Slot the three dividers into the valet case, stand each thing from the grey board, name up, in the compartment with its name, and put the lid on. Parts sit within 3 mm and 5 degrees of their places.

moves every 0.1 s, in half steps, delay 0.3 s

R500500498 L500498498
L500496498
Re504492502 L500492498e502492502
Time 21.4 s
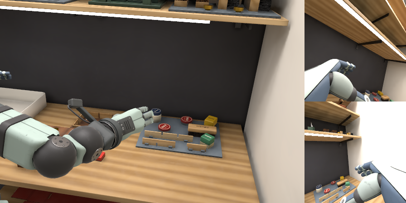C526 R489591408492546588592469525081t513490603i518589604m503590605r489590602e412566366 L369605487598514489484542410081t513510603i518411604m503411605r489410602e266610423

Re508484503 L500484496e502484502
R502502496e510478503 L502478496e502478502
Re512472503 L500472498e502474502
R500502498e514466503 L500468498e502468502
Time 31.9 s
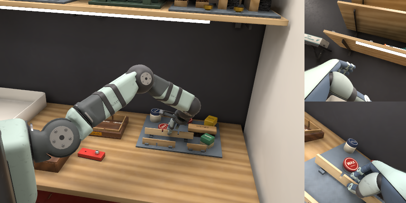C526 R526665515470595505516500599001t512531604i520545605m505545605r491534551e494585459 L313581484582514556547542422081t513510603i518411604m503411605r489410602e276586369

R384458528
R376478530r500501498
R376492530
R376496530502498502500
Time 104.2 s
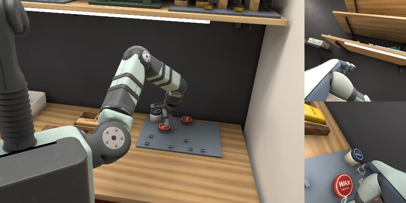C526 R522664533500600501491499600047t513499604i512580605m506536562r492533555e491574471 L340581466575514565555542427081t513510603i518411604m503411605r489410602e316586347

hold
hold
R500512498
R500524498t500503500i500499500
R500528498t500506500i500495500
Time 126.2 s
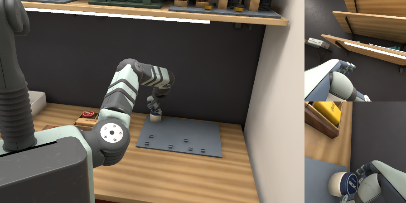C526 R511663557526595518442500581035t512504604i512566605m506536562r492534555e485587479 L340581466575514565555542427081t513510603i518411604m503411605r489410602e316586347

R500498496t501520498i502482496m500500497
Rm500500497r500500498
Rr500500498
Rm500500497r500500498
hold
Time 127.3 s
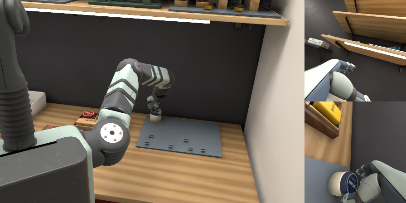C526 R511663556526595518442500581031t512507605i513566605m506536554r492535549e485586478 L340581466575514565555542427081t513510603i518411604m503411605r489410602e316586347

R431426483502486500500
R403444478502486500500
R387466474500488500500
R383484474500490498500
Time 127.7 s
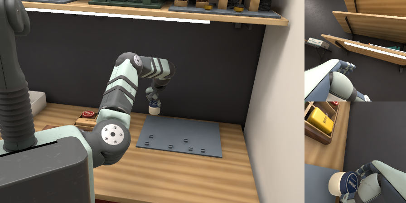C526 R507650556525595520438500578032t512507605i513566605m506537553r492536547e483579475 L340581466575514565555542427081t513510603i518411604m503411605r489410602e316586347

R385494474500490498500
R386500472500490500500
R386502472500490502500e420502473
R393508475500490500500e427508475
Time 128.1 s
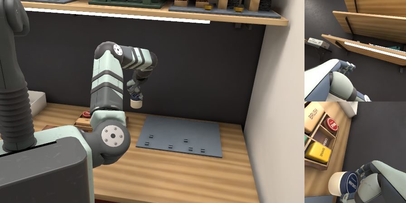C526 R484642551523595523431500572032t512507605i513566605m506537553r492536547e466570470 L340581466575514565555541427081t513510603i518411604m503411605r489410602e316586347

R405516480500490500500
R433520486500490500500
R467524490500492500500
R488520495500494502500
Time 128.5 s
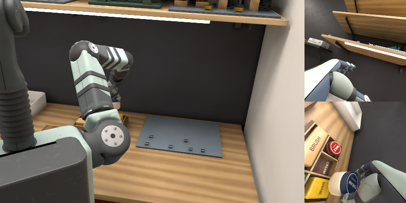C526 R459643546522594525425500567032t512507605i513566605m506537553r492536547e449570464 L340581466575514565555541427081t513510603i518411604m503411605r489410602e316586346

R500512498
R502504498
hold
hold
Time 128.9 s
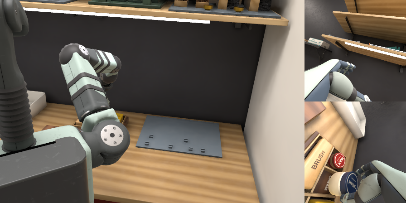C526 R449648544520594526422500562032t512507605i513566605m506537553r492536547e444572463 L340581466575514565555541427081t513510603i518411604m503411605r489410602e316586346

hold
hold
R502498500502500500500
hold
R502506498
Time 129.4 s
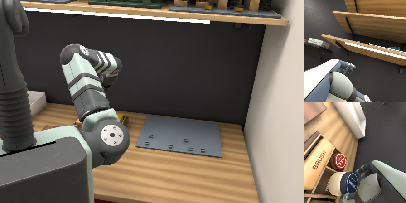C526 R449649544520595526421500562032t512507605i513566605m506537553r492536547e444572463 L340581466575514565555542427081t513510603i518411604m503411605r489410602e316586346

R502514500
R502526500498500500500
R502536500
R502540500
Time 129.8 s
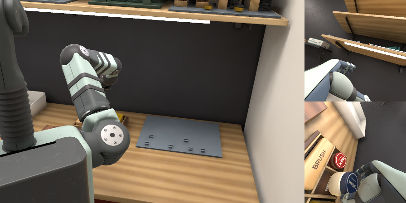C526 R449650544520594527421499562032t512507605i513566605m506537553r492536547e444572463 L340581465575514565555542427081t513510603i518411604m503411605r489410602e316586346

R502538498
R502530498
R502520498
hold
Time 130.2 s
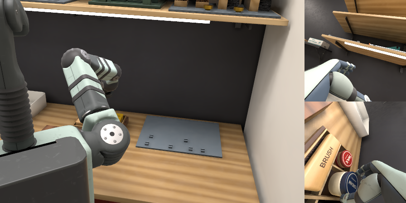C526 R449658545520595526421500562032t512507605i513566605m506537553r492536547e444576466 L340581466575514565555541427081t513510603i518411604m503411605r489410602e316586346

R502500498
hold
hold
hold
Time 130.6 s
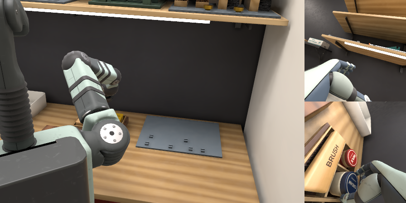C526 R449662545520595526421500562032t512507605i513566605m506537553r492536547e444579467 L340581466575514565555542427081t513510603i518411604m503411605r489410602e316586346

hold
hold
R502498498
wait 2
R502504500
R502508500t501514499i501487498
Rt500505500i500495500
R500498498t500499500i500501500
R500496498
Rt500499500
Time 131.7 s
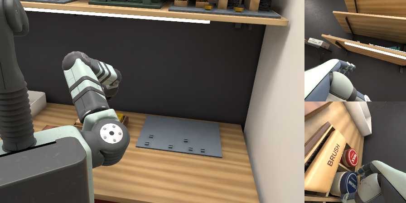C526 R449663545520595526421500562032t512507605i513566605m506537553r492536547e444579468 L340581466575514565555542427081t513510603i518411604m503411605r489410602e316586346

Ri500501500
Rt500497500i500503500
Rt500495500i500508500m500499503r500499502
Rt501496500i500507500m500500505r500499504
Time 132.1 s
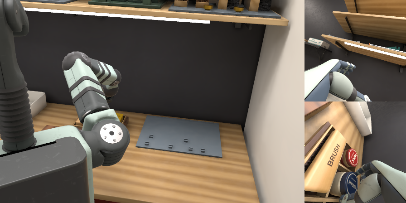C526 R449663545520594526421500562035t512505604i513568605m506537553r492536547e444579468 L340581466575514565555542427081t513510603i518411604m503411605r489410602e316586346

R502492498t501499500i500504500m500500505r500500505
R502478498t500502500m500500505r500499505
R502466498t500503500m500500504r500499504
R502460498m500500504r500499503
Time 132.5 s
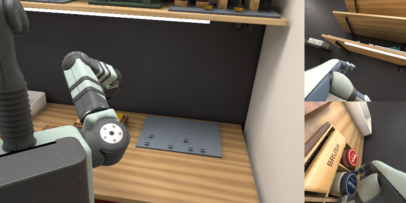C526 R449663545520595526421500562042t512501605i513574605m506537556r492535549e444579468 L340581466575514565555542427081t513510603i518411604m503411605r489410602e316586346

R502466498
R500482498r500500501
hold
hold
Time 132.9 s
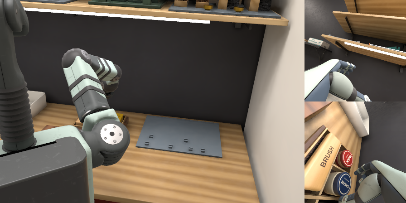C526 R449657545520594526421500562040t512503605i513575605m506537561r492534554e444576466 L340581466575514565555542427081t513510603i518411604m503411605r489410602e316586346

hold
R502498498
Rt500498500i501504500m499500506
Rt500493500i504509500m498508525
Rt500488499i505512499m499532539
Rt500488499i506510499m500550535
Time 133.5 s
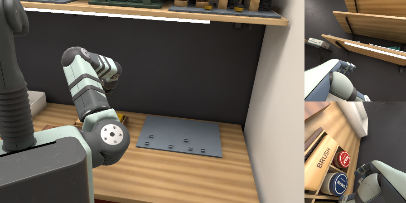C526 R449654545520594526421500562040t512504605i513575605m506537562r492534555e444575465 L340581466575514565555541427081t513510603i518411604m503411605r489410602e316586346

Rm501540518
Rm502524503
Rm501510499
hold
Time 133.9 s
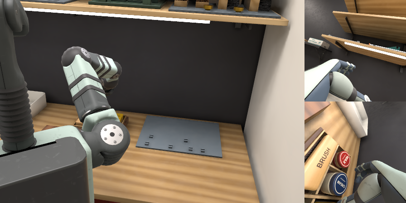C526 R449654545520594526421500562070t512493604i518587605m504563602r492534555e444575465 L340581466575514565555542427081t513510603i518411604m503411605r489410602e316586346

R502498500
R502486500
R500470496502496502500t500506501i500499500m500498500
R488458475503486510500t500509501i500495501m500495500
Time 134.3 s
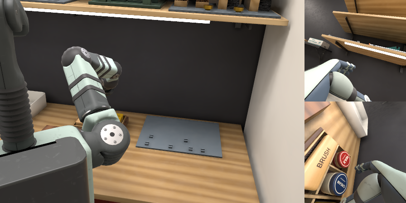C526 R449654545520594526421500562081t512490603i520589604m505588605r492534555e444575465 L340581466575514565555542427081t513510603i518411604m503411605r489410602e316586346

R471454450505476520500t500512501i500492501m500491500e511470483
R453464425505474522500t500511500i500491500m500490500
R438478408503476520500t500511500i500490500m500489500
R431490399501478518500t500511500i500490500m500489500
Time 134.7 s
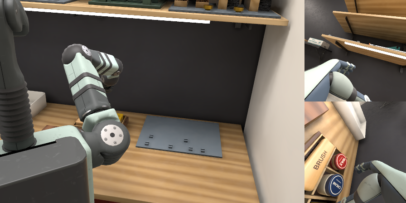C526 R448649543516595528419497558080t513495604i520587605m505587605r492534555e446571463 L340581466575514565555541427081t513510603i518411604m503411605r489410602e316586346

R429496397499478516500t500510500i500489500m500489500e491470459
R429498399483478511500t500508500i500489500m500489500e501468462
R430498403466478504500t500505500i500489500m500490500e506472466
R430502405458480499500t500503500i500495500m500495500e500480472
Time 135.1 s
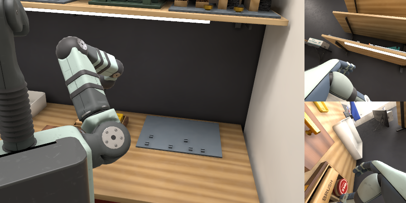C526 R434644524496595532411482542053t513508604i520574605m505574605r492534555e443564455 L340581465575514564555542427081t513510603i518411604m503411605r489410602e316586346

R430506407458480497500t500503500i500496500m500496500e501488482
R439514420454478495500t500501500i500499500m500499500e502504506
R452520439452478493500t500506499i500496499m500496499r500500499
R472524466462482493500t500501500i500499500m500499500r500500501
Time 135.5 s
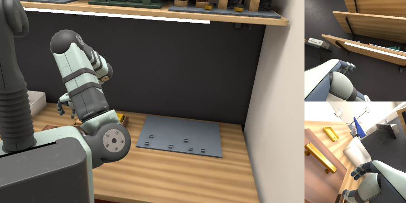C526 R418644502488599511406485531034t513516604i520562605m505562605r492534555e443558447 L340581465575514564555542427081t513510603i518411604m503411605r489410602e316586347

R491524487474488496500t500505500i500497500m500498500r500501500
R500516496488494499500t500499500i500501500m500501500r500500501
R502504498496498500500t500499500m500501500
hold
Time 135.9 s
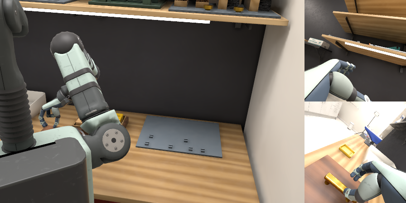C526 R407648488494597478402498519027t513520604i520559605m505559605r492534555e443561450 L340581465575514565555541427081t513510603i518411604m503411605r489410602e316586347

hold
R504506498
R504514498
R504522498
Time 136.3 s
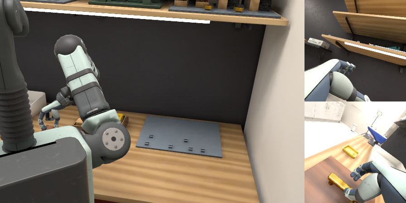C526 R406650487495596471401500516028t512519604i520560605m505560605r492534556e444563454 L340581465575514565555542427081t513510603i518411604m503411605r489410602e316586346

R502528498t500501500m500499500
R502526498t500504500i500497500m500496500
R502518498500500500500
R504508498t500504500i500497500m500496500
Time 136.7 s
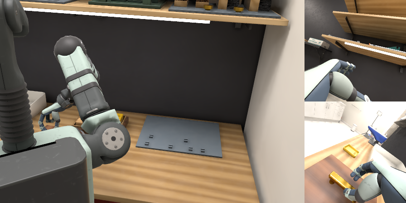C526 R407653487495596471401500516029t512519604i520560605m505560605r492534556e443564455 L340581465575514565555542427081t513510603i518411604m503411605r489410602e316586346

Rt500504500i500497500m500496500
Ri500497500m500496500
Rt500503500i500496500m500496500
Rt500499500m500495500
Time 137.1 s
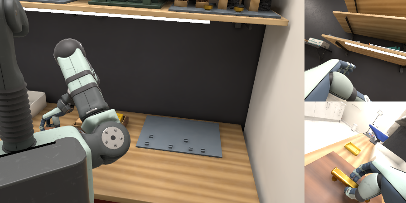C526 R407657487495596471401500516022t513523604i520557605m505556605r492534556e442567457 L340581466575514565555541427081t513510603i518411604m503411605r489410602e316586346

Ri500496500m500501500
Ri500496500m500501500
Ri500498500
Rt501507498i500498499m500495498r500500499
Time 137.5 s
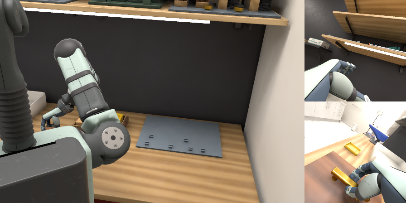C526 R407657487495596471401500516016t513524604i520553605m505552606r492534556e442566457 L340581465575514565555542427081t513510603i518411604m503411605r489410602e316586346

Rt501514496i499495498m500492497r500500497
Rt502519494i499492497m499490496
R504500500
Rt501516495r500500498
Rr500500498
Rr500500498
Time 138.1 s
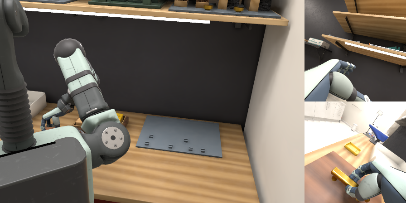C526 R407657487495596471401500516013t513526604i520552605m505552605r492534553e442566457 L340581465575514565555541427081t513510603i518411604m503411605r489410602e316586346

Rr500500498
R504492500
R504478500r500500498
R502458498500506500500
R504442498500514500500
R508434503500524500500r500501498
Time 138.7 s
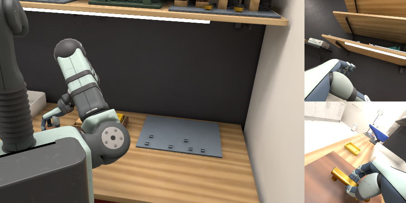C526 R407657487496596471401500516013t512526604i520552605m505552605r492534550e442566457 L340581465575514565555542427081t513510603i518411604m503411605r489410602e316586346

R511440509500532500500
R517450517500538502500
R522458524500538502500
R528464530500538500500r500501500
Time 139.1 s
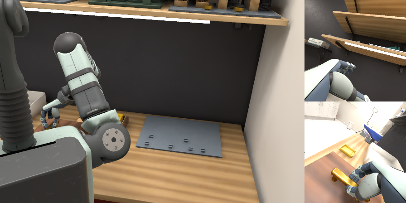C526 R408647487493596472403500526013t512526604i520552605m504552605r492534548e445559450 L340581465575514564555542427081t513510603i518411604m503411605r489410602e316586346

R534470536500538500500
R541474543500538500500e505492492
R547480551500540500500e506496500
R550486557502538500500
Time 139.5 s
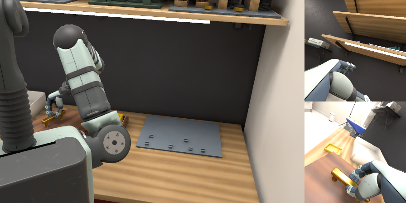C526 R411637493485596475415500553013t512526604i520552605m504552605r492535547e447553443 L340581466575514564555541427081t513510603i518411604m503411605r489410602e316586346

R554490560502538500500
R554494560500538500500
R552496560500538500500
R554498564500536500500
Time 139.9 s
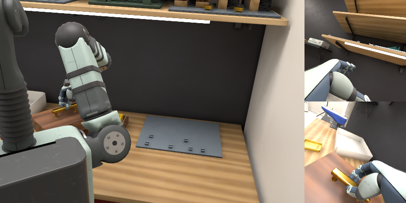C526 R421634504478596481434500575013t512526604i520552605m504552605r492536547e450551442 L340581466575514565555542427081t513510603i518411604m503411605r489410602e316586347

R560500568500536500500
R562504568502538500500
R556506564502538498500
R547510551500538498500
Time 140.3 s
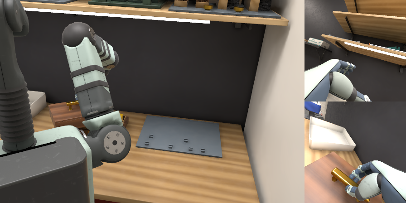C526 R432633518473595487458500591013t512526604i520552605m504552605r492536547e453552446 L340581466575514565555541427081t513510603i518411604m503411605r489410602e316586347

R535512540500538500500
R526516528502538500500
R517522515502538500500
R510526507502530500500e464520502
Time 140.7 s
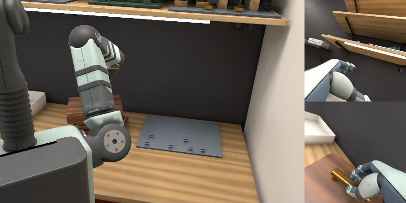C526 R444635532471596495485500599013t512526604i520552605m504552605r492536547e455555452 L340581466575514565555541427081t513510603i518411604m503411605r489410602e316586346

R504526502502516498500e473520508
R502522498e487514511
R502512496
hold
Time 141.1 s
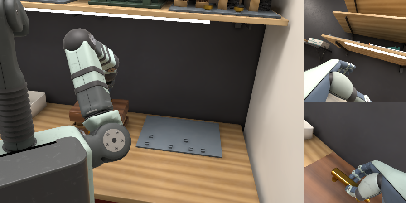C526 R448641537470595504512499599013t512526604i520552605m504551605r492536547e450559453 L340581466575514565555541427081t513510603i518411604m503411605r489410602e316586346

hold
R502496498
hold
hold
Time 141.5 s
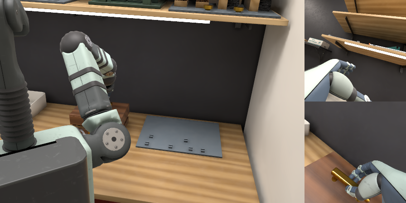C526 R448644537471596505514499599013t512526604i520552605m504552605r492536547e448560454 L340581466575514565555542427081t513510603i518411604m503411605r489410602e316586346

hold
hold
R500494496
hold
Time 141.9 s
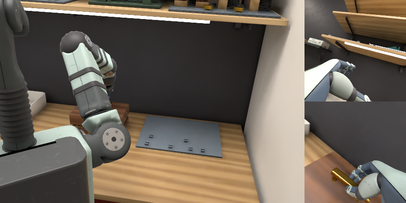C526 R448644537471596505514499599013t512526604i520552605m504552605r492536547e448560454 L340581466575514565555541427081t513510603i518411604m503411605r489410602e316586346

R500496498
hold
hold
R502500498
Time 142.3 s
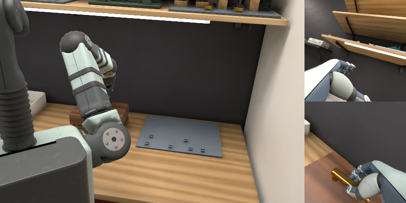C526 R448644537471596505514499599013t512526604i520552605m504552605r492536547e448560453 L340581466575514565555541427081t513510603i518411604m503411605r489410602e316586346

R500502498
R498502498
R498502498
R500504498502500500500
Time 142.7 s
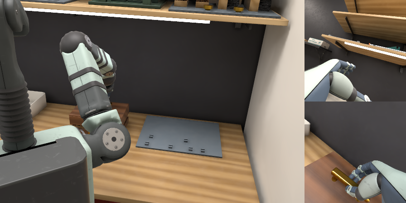C526 R448645537471596505514499599013t512526604i520552605m504552605r492536547e448560454 L340581466575514565555541427081t513510603i518411604m503411605r489410602e316586346

R502508498
R502508498
R502508498
R502508498
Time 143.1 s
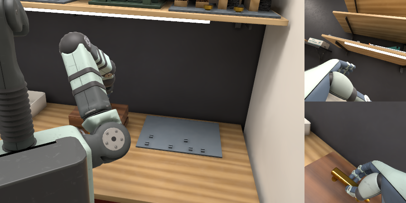C526 R447646537471596506514498599013t512526604i520552605m504552605r492536547e447561454 L340581466575514565555541427081t513510603i518411604m503411605r489410602e316586346

R502508498
Rt503517494i498492497
hold
hold
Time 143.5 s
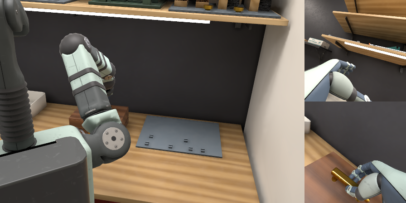C526 R447649537471596506514498599013t512526604i520552605m504552605r492536547e447562455 L340581466575514565555541427081t513510603i518411604m503411605r489410602e316586346

R502498498t501508498i500496499m500495498
R502496498t500499500i501500500m500499500
Ri501501500m500501500
Ri500501500
Rt500500499i500501500m500501500
Rt500499500i500501500m500501500
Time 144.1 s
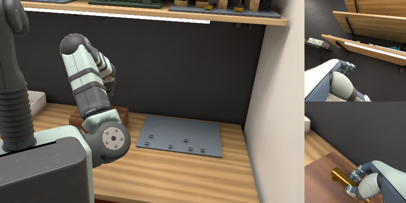C526 R447649537471596506514498599014t512525604i520552605m504552605r492536547e447562456 L340581466575514565555542427081t513510603i518411604m503411605r489410602e316586346

R502498498i500501500m500501500
R502486498t500496500i500505500m500505500r500500501
R502472498500500498500t501492500i500509500m500509500r500499504
R508450495507500492500t501489500i500511500m500512500r500498505
R519436491513498485500t500488500i500512500m501512499r500498505
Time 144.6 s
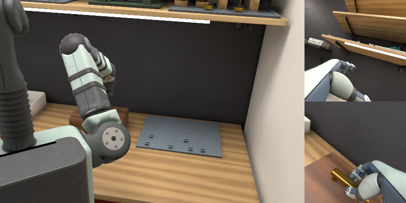C526 R447649537471596506514498599018t512523604i520554605m504554605r492536547e447562456 L340581466575514565555542427081t513510603i518411604m503411605r489410602e316586346

R539440483517496479500t500488500i500512500m501512499r500499504
R564454476520496477500t500490500i500510500m501510500r500500503
R582474473519496479500
R590492472517496481500e509492493
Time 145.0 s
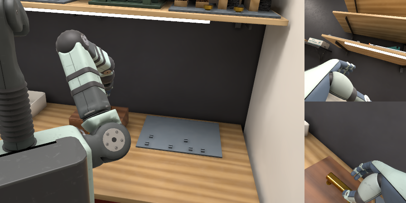C526 R449639537477597510513493599040t513513604i520565605m505566605r492534552e445558449 L340581466575514564555541427081t513510603i518411604m503411605r489410602e316586347

R586500474517496483500
R576500477515496485500
R557498482511498489500
R537498486507500492500
